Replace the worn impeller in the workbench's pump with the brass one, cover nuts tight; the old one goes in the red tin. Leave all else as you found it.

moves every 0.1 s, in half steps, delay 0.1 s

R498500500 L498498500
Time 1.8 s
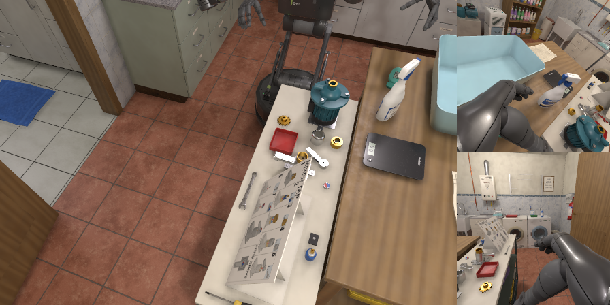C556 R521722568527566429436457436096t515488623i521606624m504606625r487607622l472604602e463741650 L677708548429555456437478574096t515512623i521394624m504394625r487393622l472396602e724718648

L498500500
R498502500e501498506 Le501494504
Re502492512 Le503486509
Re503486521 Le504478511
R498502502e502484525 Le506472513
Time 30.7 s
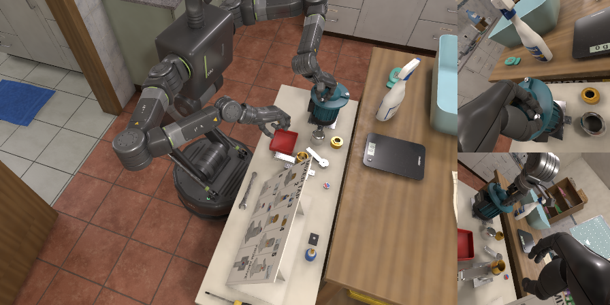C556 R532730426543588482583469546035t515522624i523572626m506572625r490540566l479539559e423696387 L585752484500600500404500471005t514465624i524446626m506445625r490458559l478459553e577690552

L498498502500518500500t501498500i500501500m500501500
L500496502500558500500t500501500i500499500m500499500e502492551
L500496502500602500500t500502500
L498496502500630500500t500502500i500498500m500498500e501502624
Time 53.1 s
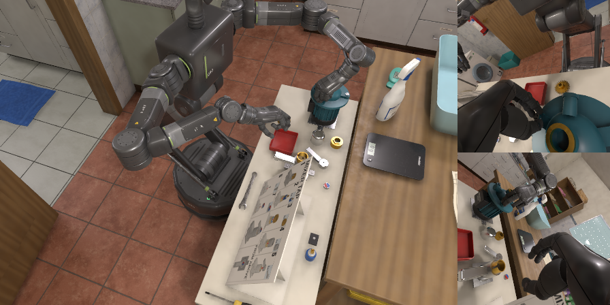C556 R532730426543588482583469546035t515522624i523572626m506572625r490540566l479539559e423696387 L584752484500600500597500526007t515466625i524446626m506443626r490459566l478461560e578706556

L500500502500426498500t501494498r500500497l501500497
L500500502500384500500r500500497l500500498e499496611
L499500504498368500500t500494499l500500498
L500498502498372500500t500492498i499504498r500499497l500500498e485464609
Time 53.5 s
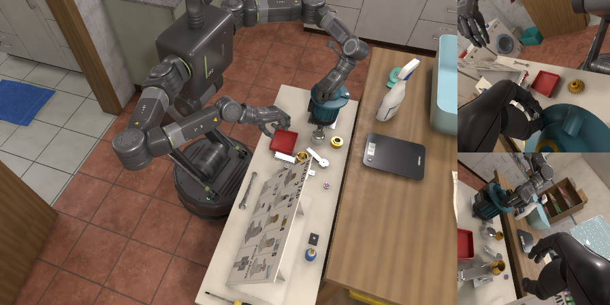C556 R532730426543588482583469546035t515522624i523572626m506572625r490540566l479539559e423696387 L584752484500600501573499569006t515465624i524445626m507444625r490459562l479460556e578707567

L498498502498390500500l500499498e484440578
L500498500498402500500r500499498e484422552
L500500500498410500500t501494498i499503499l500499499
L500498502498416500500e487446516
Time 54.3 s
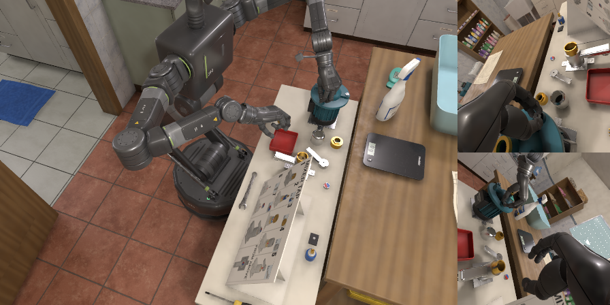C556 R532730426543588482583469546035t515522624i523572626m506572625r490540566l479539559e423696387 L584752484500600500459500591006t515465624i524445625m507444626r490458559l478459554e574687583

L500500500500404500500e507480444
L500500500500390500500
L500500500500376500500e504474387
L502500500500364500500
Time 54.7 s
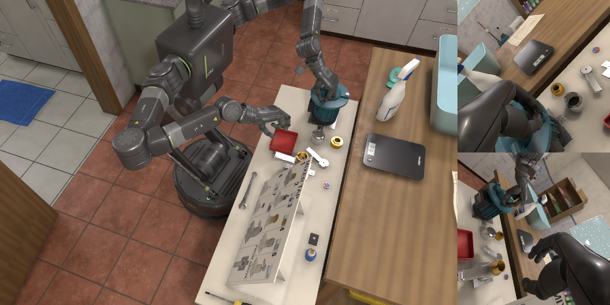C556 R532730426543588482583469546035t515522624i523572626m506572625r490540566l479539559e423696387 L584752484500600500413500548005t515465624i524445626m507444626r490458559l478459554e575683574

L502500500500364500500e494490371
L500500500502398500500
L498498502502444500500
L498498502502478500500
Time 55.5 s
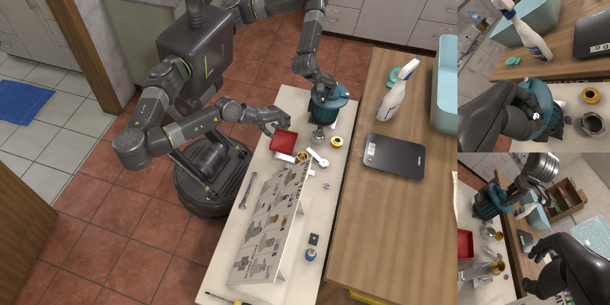C556 R532730426543588482583469546035t515522624i523572626m506572625r490540566l479539559e423696387 L584752483500600500404501470006t515465624i524445626m507444626r490458559l478459554e574681550

Ll501500501
hold
L499498504
hold
hold
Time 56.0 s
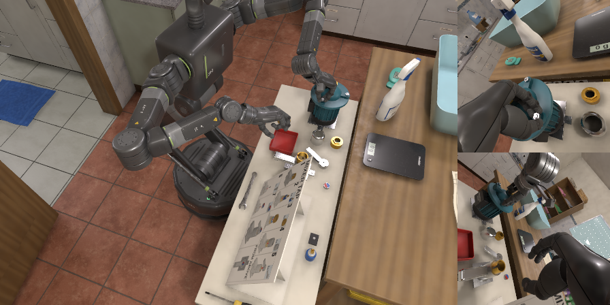C556 R532730426543588482583469546035t515522624i523572626m506572625r490540566l479539559e423696387 L584752484500600500404500470006t515465625i524445626m507444626r490458560l479459554e574681550

hold
Lt500493498l500501500
Lt500489496i499505498m499506497r500500499l500500499
Lr500499498l500500498
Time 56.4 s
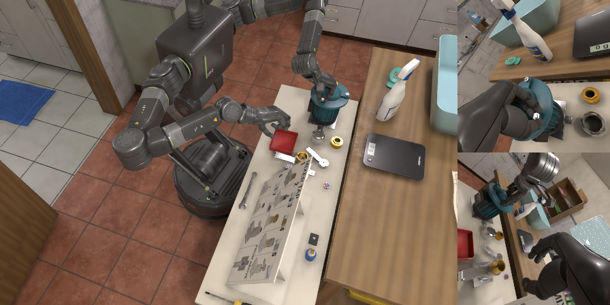C556 R532730426543588482583469546035t515522624i523572626m506572625r490540566l479539559e423696387 L584752484500600500404500471006t515465625i524445626m507444625r490458560l479460554e574681550

Lr500499497
Li499505498l500499498
L499496504
hold
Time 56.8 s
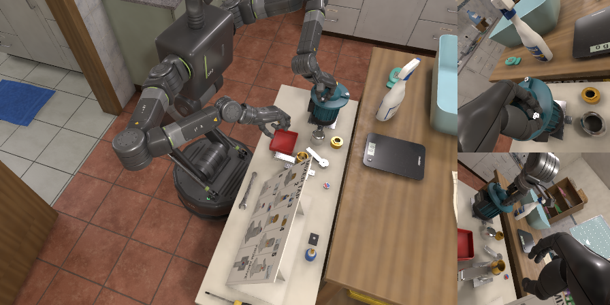C556 R532730426543588482583469546035t515522624i523572626m506572625r490540566l479539559e423696387 L584752484500600500404500470004t515464624i524446625m506444625r490457557l478459552e574681550

L500494502
hold
hold
hold
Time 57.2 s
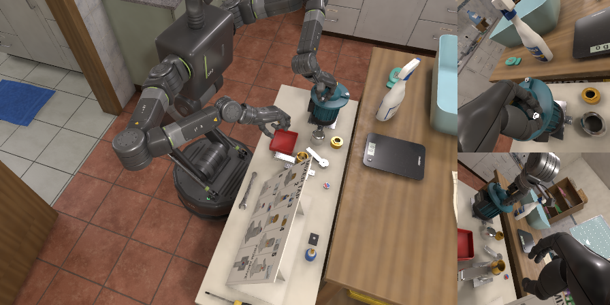C556 R532730426543588482583469546035t515522624i523572626m506572625r490540566l479539559e423696387 L584752484500600500404500470004t515464624i524446625m506444625r490457557l478458552e574681550

hold
L497496504
hold
L499494504
L500494502
L500494502
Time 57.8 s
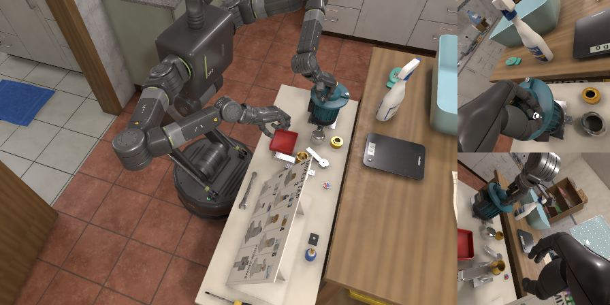C556 R532730426543588482583469546035t515522624i523572626m506572625r490540566l479539559e423696387 L584751484500600500404500471004t515464624i524446625m506444625r490457557l478458552e574681550

hold
hold
Lt499490497m500506498r499499499l500500499
hold
L500490502
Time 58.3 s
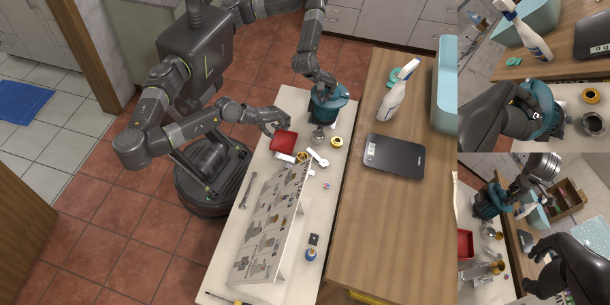C556 R532730426543588482583469546035t515522624i523572626m506572625r490540566l479539559e423696387 L584751484500600500404500470004t515464624i524446625m506444625r490457556l478458551e574681550

L500474502
L495450507498500500500
L487428516e490462525
L465430541495500495500e487456541
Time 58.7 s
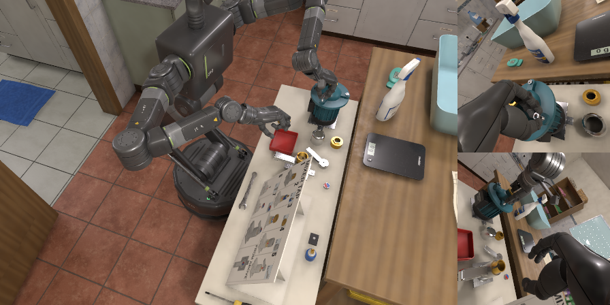C556 R532730426543588482583469546035t515522624i523572626m506572625r490540566l479539559e423696387 L584747484500600500404500470004t514464624i524446625m506444626r490457556l478458551e574679551

L436452573491498491500
L411482599490500488500
L402500610488500486500t501488497i498505499m500507497e486468565
L409526603495496491500t501487496i498506498m500508496e486470534
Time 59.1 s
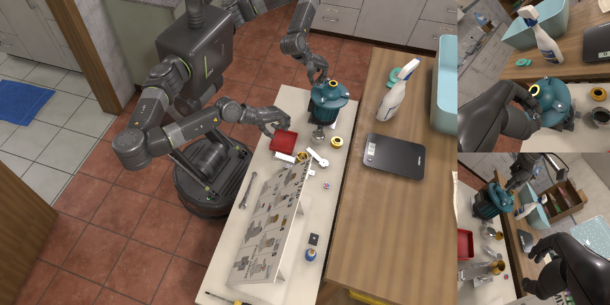C556 R532730426543588482583469546035t515522624i523572626m506572625r490540566l479539559e423696387 L574738495505600495405504470004t514464624i524446625m506444626r490457556l478458551e572673562

L421560587508490501500t501486496i498507498m499509496e497492493
L448598559515488510500t501486495e516536462
L475626528511494510500e527568448
L492642511503502507500t501488496i499506497m500507496e532596452
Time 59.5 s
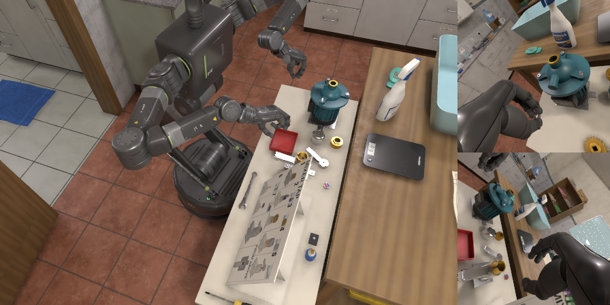C556 R532730426543588482583469546035t515522624i523572626m506572625r490540566l479539559e423696387 L559747511508600497406506466004t514464624i524446626m506445626r490457556l478458551e571671563

L499646504499504506500t500490497i499506498m500507497e532608465
L499634504499504506500t500488496e523598471
L500616502501502506500t500487496i498506498m500508497e515592480
L500592500503500507500t501486495i498507497m500508496e509586491
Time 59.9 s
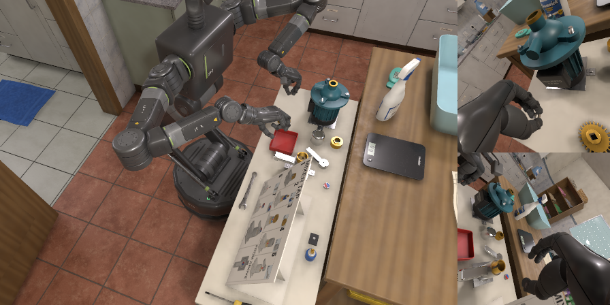C556 R532730426543588482583469546035t515522624i523572626m506572625r490540566l479539559e423696387 L558774512503600498406502467004t515464624i524446626m506445626r490457556l478458551e577690556

L500564500e507576507
L500548502e503560507
L500536502500500500500t500490497i499504498m500506497
L500528502
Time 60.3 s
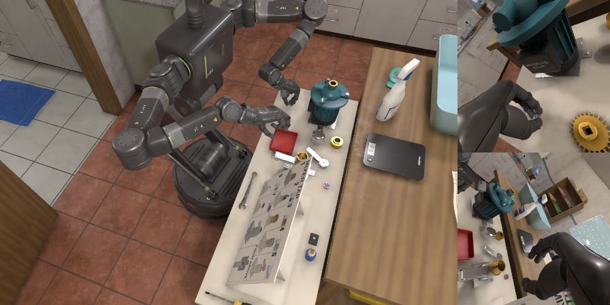C556 R532730426543588482583469546035t515522624i523572626m506572625r490540566l479539559e423696387 L558788512500600500406500467003t515464624i524447625m506445626r490457556l478458551e578704555

hold
Lt500495498i499502499m500503498
Lt500499500i500500501m500501500
Lt500501500i500499500m500499500
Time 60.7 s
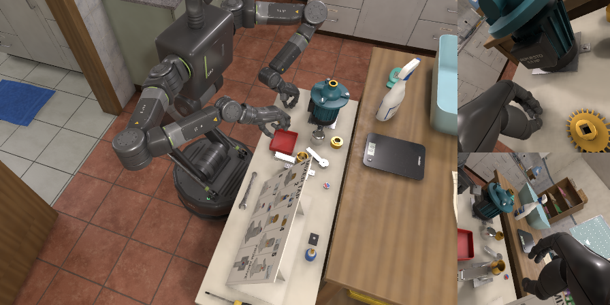C556 R532730426543588482583469546035t515522624i523572626m506572625r490540566l479539559e423696387 L558792512500600500406500467005t514465624i524446625m506444626r490457556l478458551e578707555

Lt500501500i500499500m500499500
Lt500502499i500498499m500498499
Lt500502500i500497500m500497500
Lt500507500i500490500m500491500r500502503l501501503
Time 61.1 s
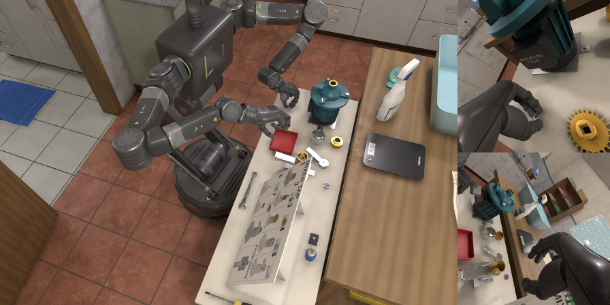C556 R532730426543588482583469546035t515522624i523572626m506572625r490540566l479539559e423696387 L558792512500600500406500467009t514467624i524444625m506442626r490457556l478458551e578707555

Lt501505500m500493500r500501503l500501503
Lt501502500i499495500r500502506l501502506
Lm500500499r500501504l500501503
Lm500501500
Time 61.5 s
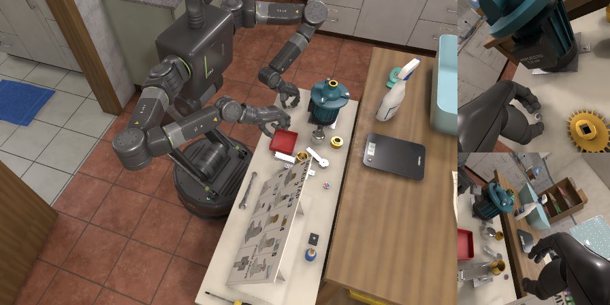C556 R532730426543588482583469546035t515522624i523572626m506572625r490540566l479539559e423696387 L558792512500600500406500467022t515472624i524435625m506435626r490458560l478460554e578707555

Lr500500502l500500502
hold
Lr500500502
Lr500500502l501500502
L500494502
L500466502498506498500
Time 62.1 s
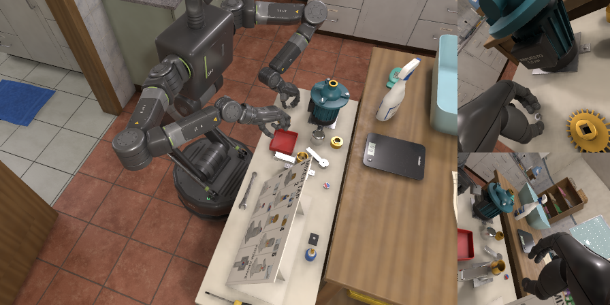C556 R532730426543588482583469546035t515522624i523572626m506572625r490540566l479539559e423696387 L558792512500600500406500467021t515471624i523436625m506435626r490459565l478461559e578707555

L500430502497512495500r500501501
L500392502499518494500e498424526
L500370502505518495500e494404527
L500358500512516500500e484396526
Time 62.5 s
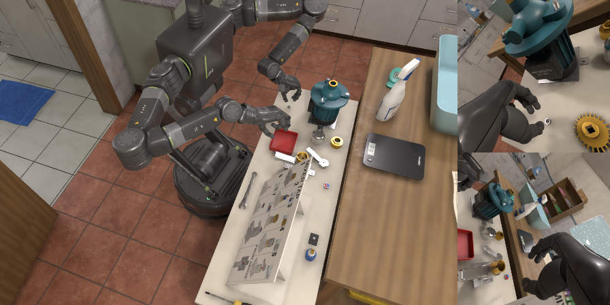C556 R532730426543588482583469546035t515522624i523572626m506572625r490540566l479539559e423696387 L558778512503600499403503475021t515471624i523436625m506435626r490460566l479461559e578700558

Re500506500 L500356498515514504500e480398537
L503356496513518508500e471396552
L511362498507530507500e460400575
L534384487495558503500e467450620
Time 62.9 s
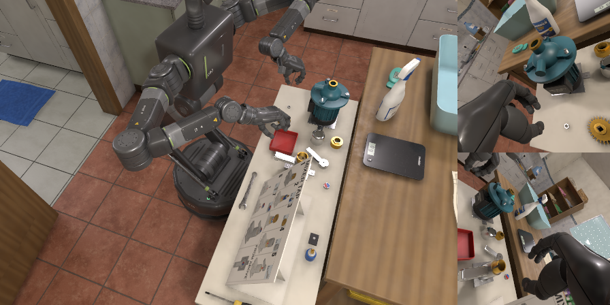C556 R532730426543588482583469546035t515522624i523572626m506572625r490540566l479539559e423697387 L558751512501600507401501486021t515471624i523436625m506435626r490460566l479461559e575680565

L560412479484588499500
L588446469481606491500
L607472462484612483500
L612494459493606483500e477566594
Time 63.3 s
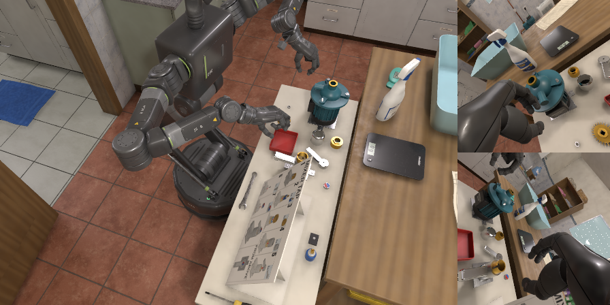C556 R532730426543588482583469546035t515522624i523572626m506572625r490540566l479539559e423697387 L570736507503600498408504540021t515471624i523436625m506435626r490460566l479461559e568678591

L604502460500592490500e487536543
L593502462507582497500
L587502461508576501500
L585502463508574503500
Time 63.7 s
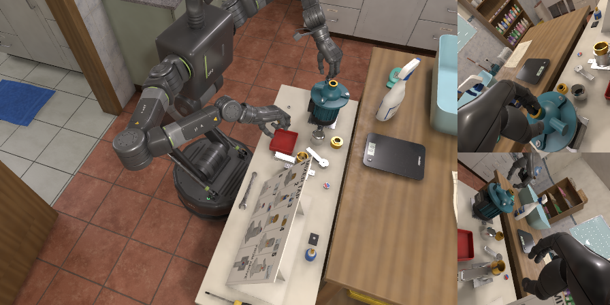C556 R532730426543588481583469546035t515522624i523572626m506572625r490540566l479539559e423697387 L589735500506600496447507584021t515471624i523436625m506435626r490460566l479461559e566686602

L585500465508570503500e536530437
L580512466506570503500e540544425
L574542467505570505500
L559564475503558505500
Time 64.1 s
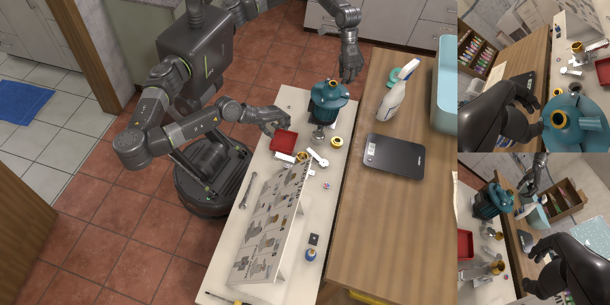C556 R532730426543588481583469546035t515522624i523572626m506572625r490540566l479539559e423697387 L604737493501600499490501599021t515471624i523436625m506435626r490460566l479461559e572691591

L533568485502534502500
L511560496
L497548504
L495532503t500495500i500505500m500505500
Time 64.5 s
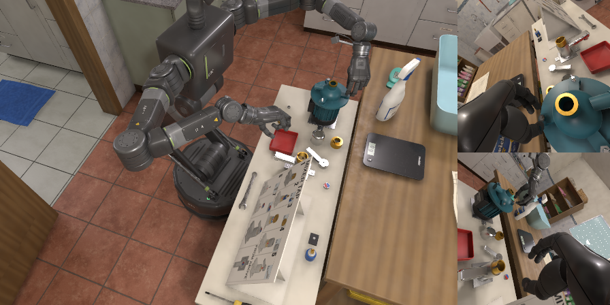C556 R533730426543588482583469546035t515522624i523572626m506572625r490540566l479539559e423697387 L611749490499600500510500599021t515471624i523436625m506435626r490460566l479461559e576699580

hold
L500504500t500495500i500505500m500506500
Lt500496500i500505500m500506500
Lt500496500i500505500m500506500
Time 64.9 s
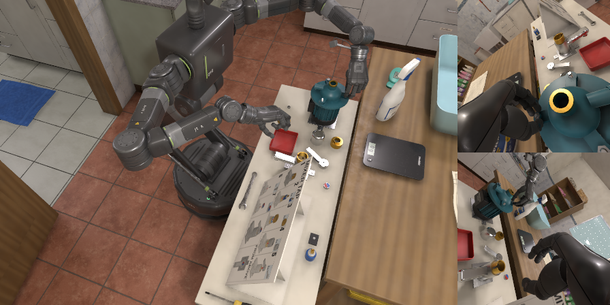C556 R532730426543588482583469546035t515522624i523572626m506572625r490540566l479539559e423697387 L610752491500600500510500600010t515466624i524441625m506441626r490460566l479461559e576701580

Lt499500500i500505500m500503500
Lt500498499i500501499m500502499
Lt500493498i499502499m500503498r500500498l500500499
Lt501492498m500504498r500500497l500500497
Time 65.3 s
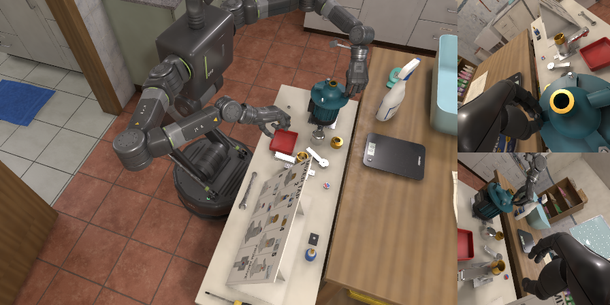C556 R532730426543588482583469546035t515522624i523572626m506572625r490540566l479539559e423697387 L610752490500600500510500600007t515466624i524444625m506444626r490460566l479461559e576701580

Li499503499r500500497l501500497
Lr500500497
Lr500500497l501499498
Ll500500498
L500498502500496500500r500499497l500500498
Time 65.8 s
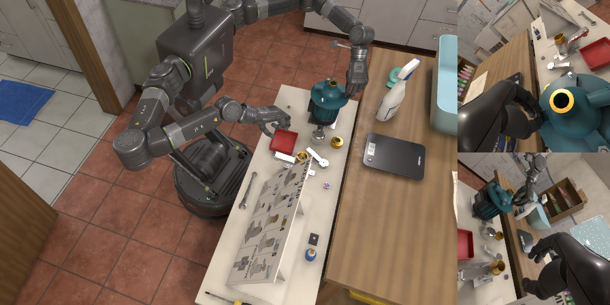C556 R532730426543588482583469546035t515522624i523572626m506572625r490540566l479539559e423697387 L610752490500600500510500600005t515464624i523444625m506444626r490460561l479460555e576701580

L500498502500472500500e496480514
L500498502500442498500
L498498502500422498500m500504498r500499499l500499499e489450529
L498500502500416500500
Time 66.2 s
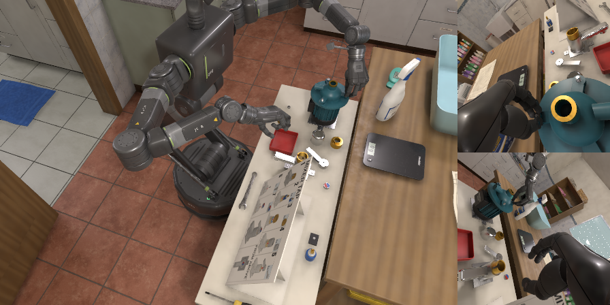C556 R532730426543588482583469546035t515522624i523572626m506572625r490540566l479539559e423697387 L611752491500600500487500599005t515464624i524444625m506444626r490459559l479460554e576698583

L498500502498416500500
L498500500498416500500e499482494
L498500500500414500500
L500500500500406502500
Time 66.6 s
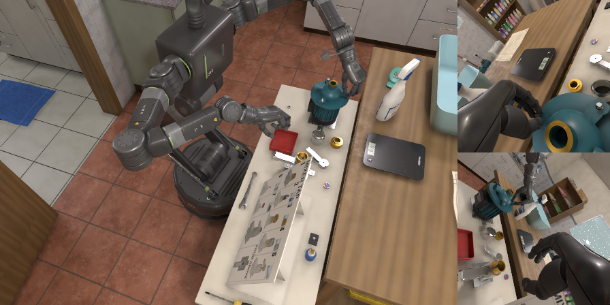C556 R532730426543588482583469546035t515522624i523572626m506572625r490540566l479539559e423697387 L610752490500600500438500578005t515464624i523444625m506444626r490459558l478459553e574690585

L500500500500400500500
L500500500500388500500e510480423
L500500500500376500500
L502500500500364500500
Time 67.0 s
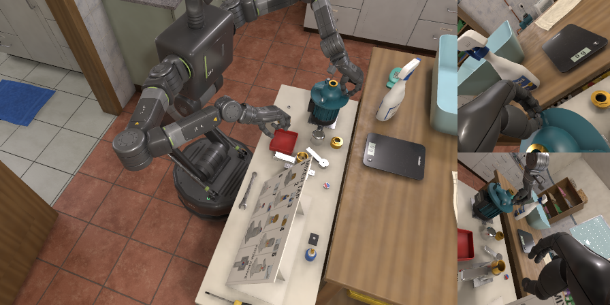C556 R532730426543588481583469546035t515522624i523572626m506572625r490540566l479539559e423697387 L610752490500600499403500524005t515464624i523444625m506445625r490459558l478459553e576688576

L502500500502360500500e500498370
L502502502502360502500
L500502502502360502500e487514376
L499504504502360502500e479512379
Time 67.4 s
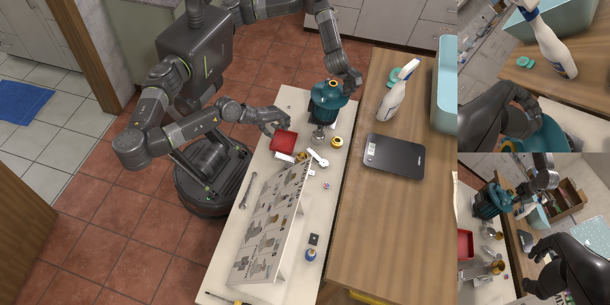C556 R532730426543588482583469546035t515522624i523572626m506572625r490540566l479539559e423696387 L611752490500600499421500439003t515464624i523446625m506446625r490459558l478459553e576687554

L497504504502362502500i500501500e472510382
L498504502502392502500e472510408
L498504502500436502500
L498502502t501498500m500502500
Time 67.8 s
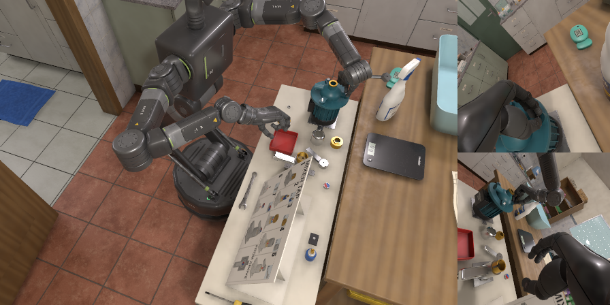C556 R532730426543588482583469546035t515522624i523572626m506572625r490540566l479539559e423697387 L611752490501600500486501401003t514463624i523447625m507444625r490459558l478459553e572689534

L498502502500502502500t500501500i500499500m500501500
L498500502500544502500t500502500i500498500m500499500
L498498500500590502500t500502500i500497500m500498500e511462556
L498498500500624502500t500502500i500497500m500497500
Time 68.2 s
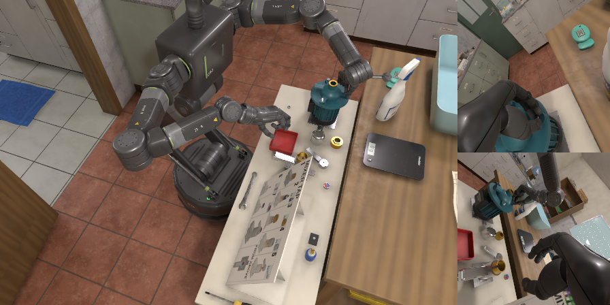C556 R532730426543588482583469546035t515522624i523572626m506572625r490540566l479539559e423696387 L611752491501600500476501403005t513465624i523446624m506444625r490459558l478459553e572689533

L496498501500636502500t500504500i500496500m500496500e512452603
L495498503500638502500t501506500i500493501m500493500r500501503l500500502
L495498503500638502500t502506500i501493501r500501504
L496498501500638500500t501502500r500501504e505494624
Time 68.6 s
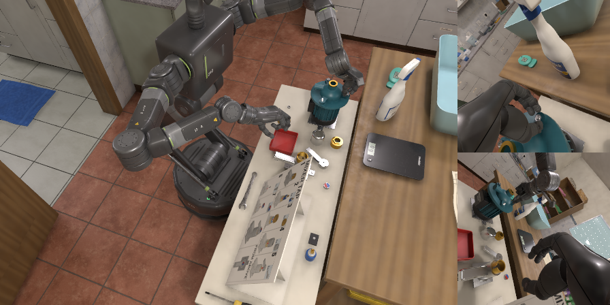C556 R532730426543588482583469546035t515522624i523572626m506572625r490540566l479539559e423697387 L611752490500600500410500456017t514470624i523440625m507438625r490459560l478459554e574680551

L496496499498636500500r500500504l500500502
L496498501498626500500i500499500r500500502
L497498504498614500500t500499500r500500502l500500502e494522590
L498498502498602500500r500500502l500500502
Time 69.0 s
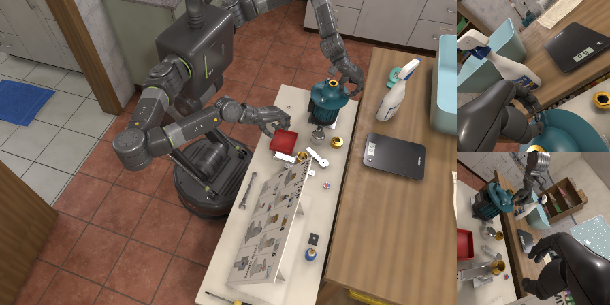C556 R532730426543588482583469546035t515522624i523572626m506572625r490540566l479539559e423696387 L610752490500600501408500539020t515471624i524436625m507436625r490460564l478459557e574681573

L500496500498590500500
L500498500500584502500l501502502
L502500502500580502500
Re500498500 L500500502500580500500l501501501e510566514
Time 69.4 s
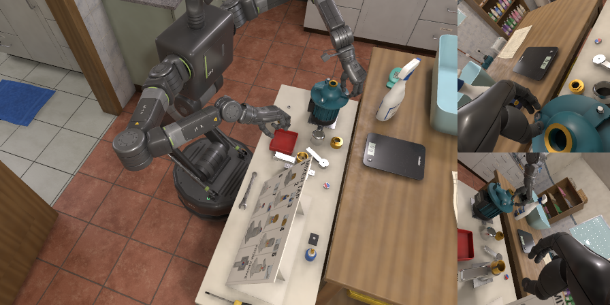C556 R532730426543588482583469546035t515522624i523572626m506572625r490540566l479539559e423697387 L610752490500600501445499583020t515471624i524436625m507436625r490460566l478461559e573686583

L500500502498584500500e514588500
L500502502500588500500e515596484
L500500502498578500500t500496500i500504500m500505500e513576472
L498502502498548500500t500495500i500505500
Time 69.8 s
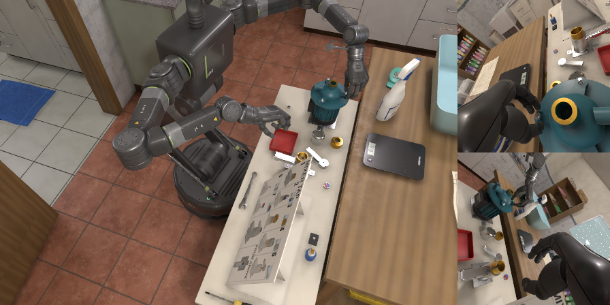C556 R532730426543588481583469546035t515522624i523572626m506572625r490540566l479539559e423696387 L611752491499600500496500600020t515471624i524436625m507436625r490460566l479461560e575699583

Li500505500m500505500
L498496502500504498500t500496500i500505500m500501500
Lt500496500i500505500
Lt500495500i500505500
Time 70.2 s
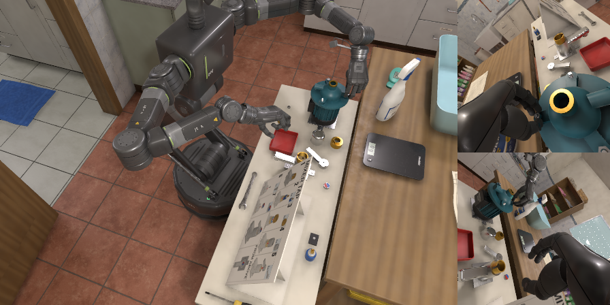C556 R532730426543588482583469546035t515522624i523572626m506572625r490540566l479539559e423696387 L610752490500600500510500599010t515466624i524443626m507440626r490460566l479461560e576705581

Lt500499499i500501499m500502499
Lt501497499i499502499m500503499r500500498l500500498
L500498500500488500500r500500497
L500498502500458500500t501495499i499503499m500503499r500500497l500500497e495480521
